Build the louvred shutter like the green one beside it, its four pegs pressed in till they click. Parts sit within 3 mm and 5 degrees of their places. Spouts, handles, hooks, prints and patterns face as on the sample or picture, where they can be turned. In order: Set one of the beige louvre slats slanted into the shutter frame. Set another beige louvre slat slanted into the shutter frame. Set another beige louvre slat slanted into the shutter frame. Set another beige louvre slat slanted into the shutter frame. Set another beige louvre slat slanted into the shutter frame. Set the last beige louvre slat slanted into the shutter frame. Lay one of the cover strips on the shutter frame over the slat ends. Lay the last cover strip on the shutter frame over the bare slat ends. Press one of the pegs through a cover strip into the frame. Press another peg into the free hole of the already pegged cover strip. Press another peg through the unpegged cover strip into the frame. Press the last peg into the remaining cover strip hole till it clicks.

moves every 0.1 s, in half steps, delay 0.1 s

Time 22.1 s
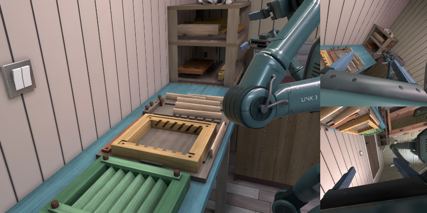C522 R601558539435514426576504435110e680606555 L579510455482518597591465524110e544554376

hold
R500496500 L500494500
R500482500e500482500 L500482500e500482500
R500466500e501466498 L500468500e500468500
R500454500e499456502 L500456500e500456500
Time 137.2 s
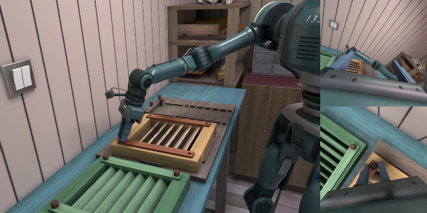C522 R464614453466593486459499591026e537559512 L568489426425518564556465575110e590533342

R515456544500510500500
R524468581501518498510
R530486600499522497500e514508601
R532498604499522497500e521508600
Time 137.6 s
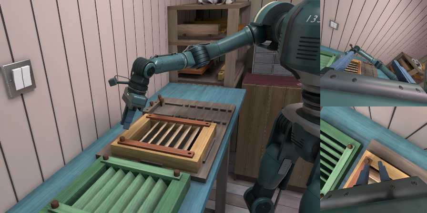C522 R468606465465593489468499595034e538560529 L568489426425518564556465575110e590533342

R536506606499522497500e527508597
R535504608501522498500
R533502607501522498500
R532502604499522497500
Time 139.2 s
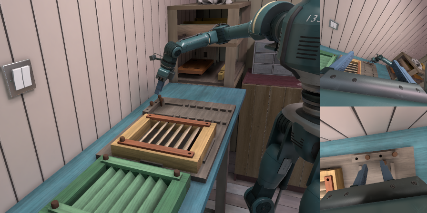C522 R498609556468594512533499594036e579543588 L568489426425518564556465575110e590533342

R505526521501504498500
R501516507
hold
hold
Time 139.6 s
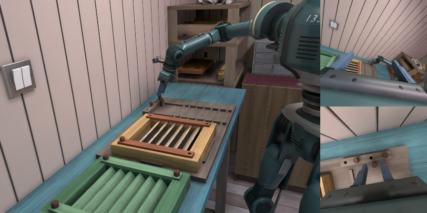C522 R499613560469594513536498593036e579543588 L568489426425518564556465575110e590533342

hold
hold
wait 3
R500516500
R501530498
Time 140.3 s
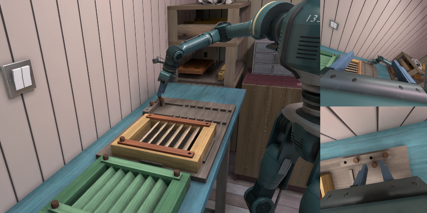C522 R499614560469594513536498593036e579544588 L568489426425518564556465575110e590533342

R501532498
R500524500
R500516500
R500508500
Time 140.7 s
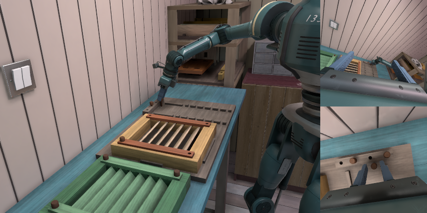C522 R499620559469594513536498593036e579546587 L568489426425518564556465575110e590533342

R500504500
hold
R500500500499500502464
hold
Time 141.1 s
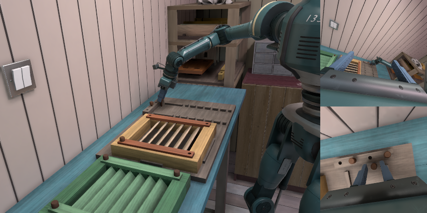C522 R499620559469594513536499593031e579546587 L568489426425518564556465575110e590533342

hold
hold
hold
hold
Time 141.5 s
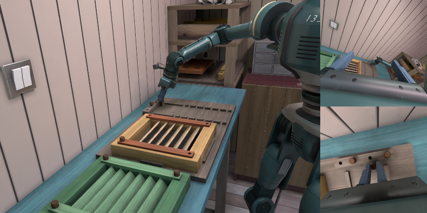C522 R499620559469594513536499593016e579546587 L568489426425518564556465575110e590533342

R500486500
R500462500
R501442485500496500500
R507434458501488498500
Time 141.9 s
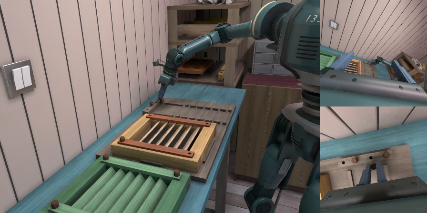C522 R499615559469594513535499594016e579545587 L568489426425518564556465575110e590533342

R510444428501482498500
R513470405500476500500
R515488392499474502500
R517494389500474500500
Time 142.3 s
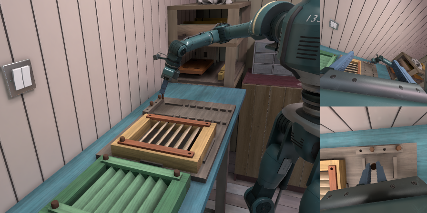C522 R502605542467594508521499598016e577545586 L568489426425518564556465575110e590533342

R517494389500472500500e458532468
R517494389500472500500
R517494389498472499500
R516494390498472499500
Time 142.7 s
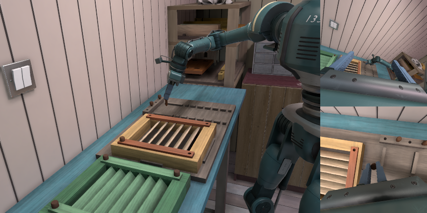C522 R506604515466594500497499600016e566555577 L568489426425518564556465575110e590533342

R517494389500472500500
R519494390500472500500
R519492390498474499500
R519492390498474499500
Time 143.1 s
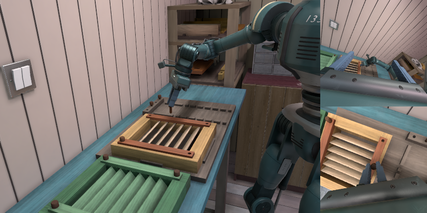C522 R510602491468594492477500597016e555562563 L568489426425518564556465575110e590533342

R519492390499472502500e455516423
R519494390499472502500e458510423
R519494390500472500500
R519494390500472500500
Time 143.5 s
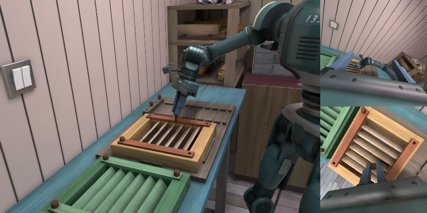C522 R513601470469594486459500591016e548565550 L568489426425518564556465575110e590533342

R518492391500472500500
R521492391498472499500
R522494393497474501500
R520496397499474502500
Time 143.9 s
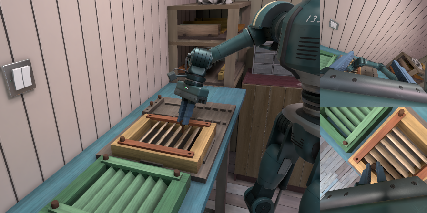C522 R518599443473594479439500579016e541566526 L568489426425518564556465575110e590533342

R515504415500478500500
R510518439500484500500
R506524467
R503520486
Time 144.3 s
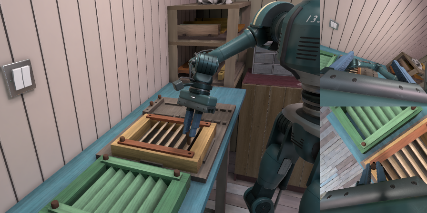C522 R520603429476594476430500571016e540566514 L568489426425518564556465575110e590533342

R499510497
R500504500500498500500
hold
hold
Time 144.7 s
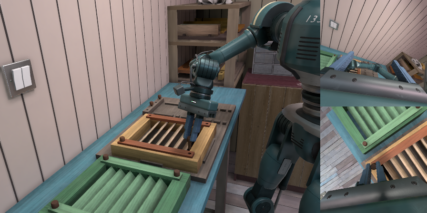C522 R520604428476594476429500570016e541567514 L568489426425518564556465575110e590533342

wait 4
R499510502498500499500
R500520504497500496500
R500524504e502504508
R500522500
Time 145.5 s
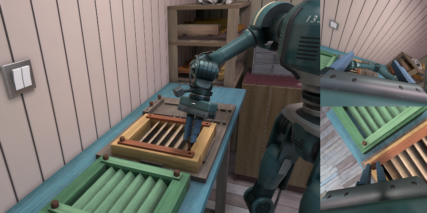C522 R520607429478594475429502570016e541568516 L568489426425518564556465575110e590533342

R500522500
R500524500
R500522500
R500524500
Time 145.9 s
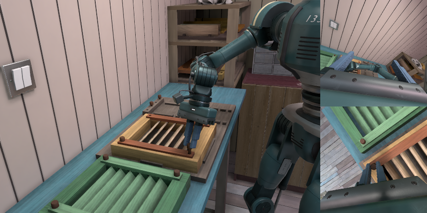C522 R520611429478594475429502570016e542570516 L568489426425518564556465575110e590533342

R500526500
R500528500
R500536500
R500532500
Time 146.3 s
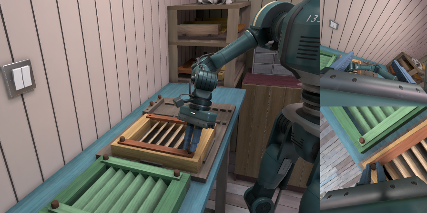C522 R520615429477594474429502571016e543571516 L568489426425518564556465575110e590533342

R500524500
hold
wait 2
R500516500
R499508502
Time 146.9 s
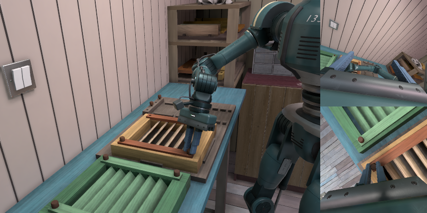C522 R520615429477594474429502570016e543572516 L569489426425518564556465575110e590533342

R500502500
R500498500
hold
hold
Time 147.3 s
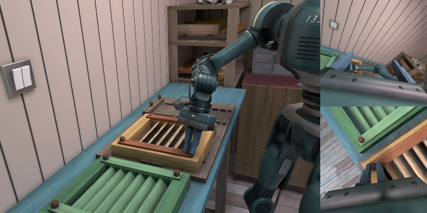C522 R520615429478594475429502570016e543572516 L568489426425518564556465575110e590533342

hold
R500498500500500500510
hold
hold
hold
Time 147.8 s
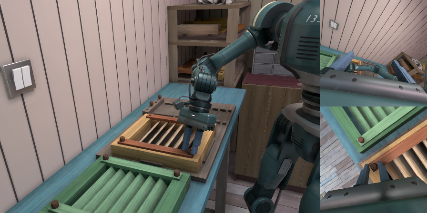C522 R520615429478594475429502570026e543571516 L568489426425518564556465575110e590533342

R498488504
R499464506500502500500
R492454527500508500500
R481460565500516500500
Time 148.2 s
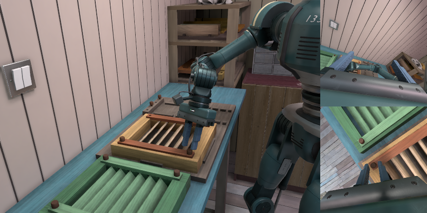C522 R519609431477594475431502572026e542569518 L568489426425518564556465575110e590533342

R473476592500522500510
R469492604500526500500e507490583
R470502606500526500500
R470502606500526500500
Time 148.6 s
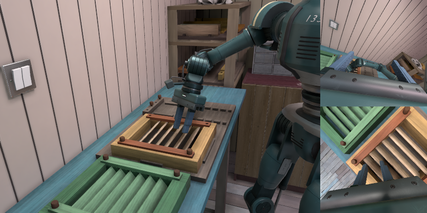C522 R514606450473594479443502582036e543568531 L568489426425518564556465575110e590533342

R469502608503526499500
R469502608503526499500
R469502608500528500500
R470504606500528500500
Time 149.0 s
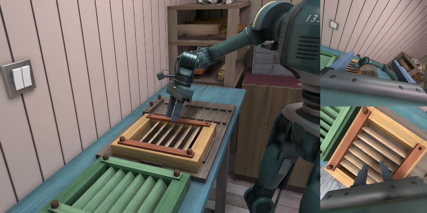C522 R507606477469594487463501593036e550566553 L568489426425518564556465575110e590533342

R470502606502526501500e532476567
R471502607502526501500e532472563
R471502607500526500500
R470502609500526500500
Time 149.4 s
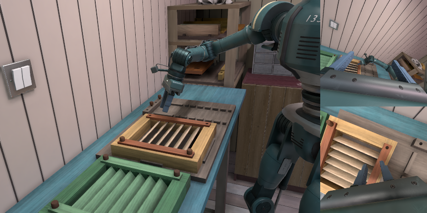C522 R500607500467594494483501599036e557560567 L568489426425518564556465575110e590533342

R470502609502526501500
R470502606503526499500
R470502606500528500500
R471502607500528500500
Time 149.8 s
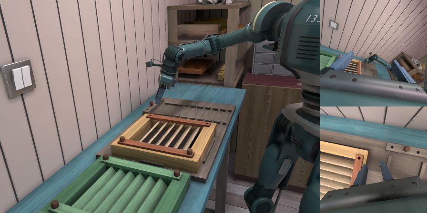C522 R494607524466594501503500600036e565555576 L568489426425518564556465575110e590533342

R472504606502526501500
R473508599502524501500
R479516584502520501500
R487526557500514500500
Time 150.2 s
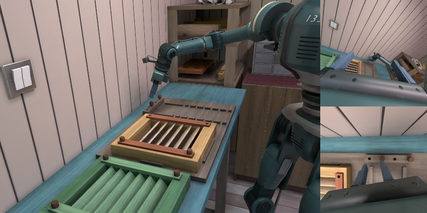C522 R489608543467594507520499598036e569552580 L568489426425518564556465575110e590533342

R493528530500508500500
R496520512
R499512502e497494501
Re497494501
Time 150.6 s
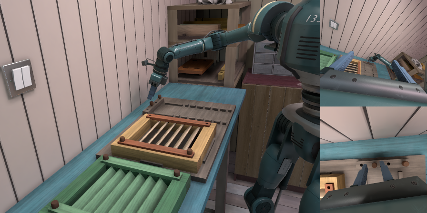C522 R487614549467594509525499597036e570552580 L568489426425518564556465575110e590533342

hold
hold
hold
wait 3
R501514498
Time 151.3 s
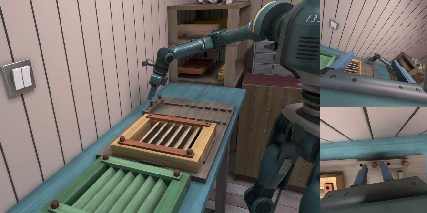C522 R487613549467594509525499597036e570552581 L568489426425518564556465575110e590533342

R501528498
R500530500
R500524500
R500516500
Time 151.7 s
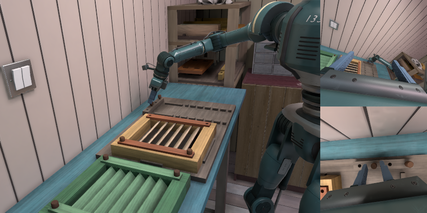C522 R487619549467594509525499597036e569554580 L568489426425518564556465575110e590533342

R500510500
hold
hold
R500500500501500498464
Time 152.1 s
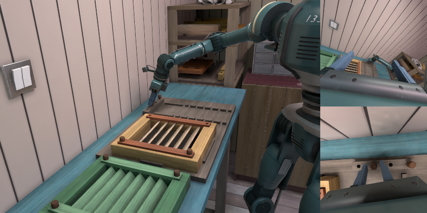C522 R487620549467594509525499597036e569555579 L568489426425518564556465575110e590533342

hold
R500500500500500500500
hold
hold
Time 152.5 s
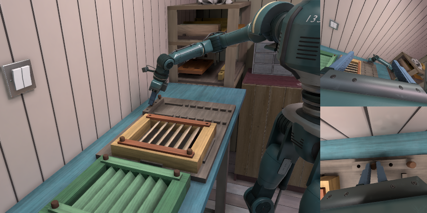C522 R487621549468594509525499597017e569555579 L568489426425518564556465575110e590533342

hold
R500496500
R500476500
R500452496
R498434474500494500500
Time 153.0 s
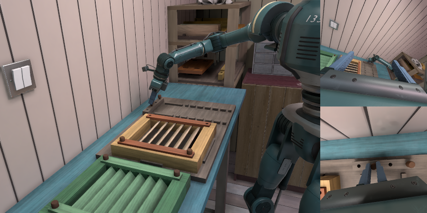C522 R487618549467594509525499597016e569554580 L568489426425518564556465575110e590533342

R497430451500488500500
R498448424500482500500
R499470402500478500500
R500480395500478500500
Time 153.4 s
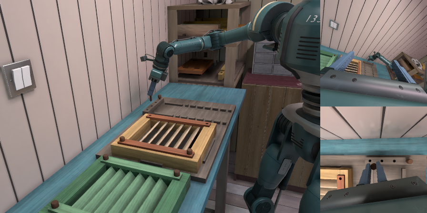C522 R487605538467594506516499599016e566552578 L568489426425518564556465575110e590533342

R498482394500476500500
R499486397500476500500
R500492407500478500500e462510457
R500506429500484500500
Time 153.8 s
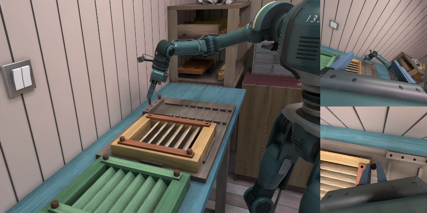C522 R487601513466594500496499600016e555557566 L568489426425518564556465575110e590533342

R499518456500490500500
R501520478
R501514494
hold
